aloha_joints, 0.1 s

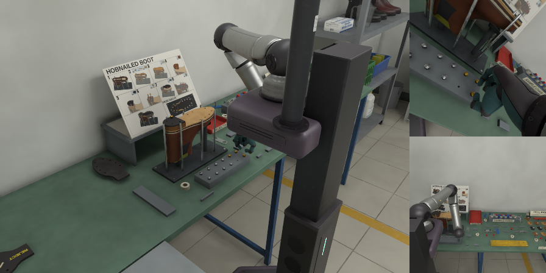R joints 21 92 -25 114 -34 -74 12, 321 -179 57, 5 1 -100, 100 1 5, 9, tips 18 30 106, 18 64 108, 7 44 74, -10 40 66, -21 39 60. Torso joints 941. Base. Camera -424 847 846, 60 -63 -49, -73 -69 0
[0.372, 1.601, -0.433, 1.987, -0.598, -1.286, 0.211, 0.09, 0.018, 0.030, 0.106, 0.018, 0.064, 0.108, 0.007, 0.044, 0.074, -0.010, 0.040, 0.066, -0.021, 0.039, 0.060, 0.941, 0.000, 0.000, 0.000]

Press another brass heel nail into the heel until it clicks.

[0.375, 1.611, -0.431, 1.976, -0.581, -1.275, 0.208, 0.09, 0.018, 0.030, 0.106, 0.018, 0.064, 0.108, 0.007, 0.044, 0.074, -0.010, 0.040, 0.066, -0.021, 0.039, 0.060, 0.941, 0.000, 0.000, 0.000]
